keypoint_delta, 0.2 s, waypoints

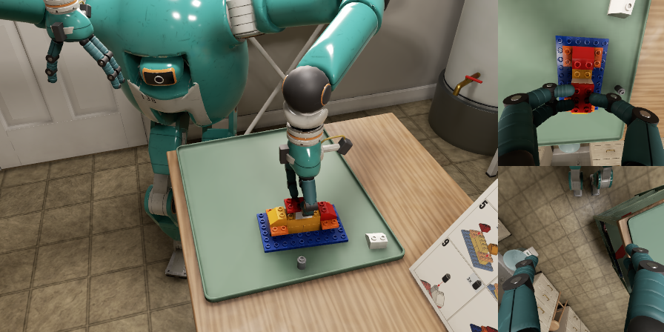R -362 448 836, 0 100 0, 99 0 -15, 126, tips 0 -75 146, 12 74 147, -12 74 147. L 79 583 585, 1 100 -4, 14 -4 -99, 19, tips 0 19 129, 12 -16 130, -12 -16 130. Base. Camera 658, -2 64 77, 100 3 0

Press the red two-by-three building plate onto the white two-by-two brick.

R500500499 L500509499498501517502500488t500493497i500505498m500505498 B500500500
